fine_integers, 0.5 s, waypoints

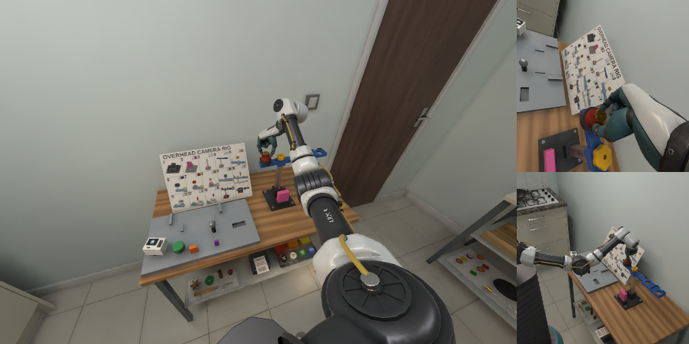R 555 -540 300, 0 0 -100, 90 44 0, 17, tips 15 24 125, 15 69 126, 7 44 74, -9 40 66, -22 39 59. Base. Head -41 36. Camera 74 -63 710, 59 -53 -61, -66 -75 2
55508,-54042,30005,16593,26631,-53,1734,1509,2386,12473,1505,6853,12603,662,4388,7448,-946,3991,6611,-2167,3942,5911,0,0,0,-7168,6289

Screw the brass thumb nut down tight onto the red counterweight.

55512,-54045,30010,16594,26629,-50,0,2102,7010,10370,2475,2087,10081,663,4397,7157,-946,3991,6311,-2066,3942,5711,-13,5,-5,-7152,6292
